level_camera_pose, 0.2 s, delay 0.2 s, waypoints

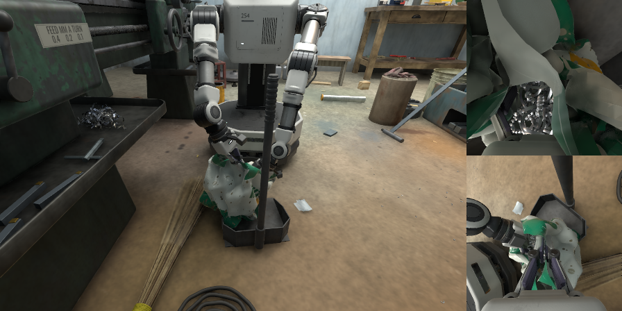R 31 441 657, 50 86 -3, -60 32 -73, 1. L 56 603 739, -58 81 -6, 25 10 -96, 93. Camera 733, 0 52 86, 100 0 0
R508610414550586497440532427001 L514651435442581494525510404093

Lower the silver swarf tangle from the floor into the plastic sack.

R508610414550586497440532427000 L514651435442581493525510404096
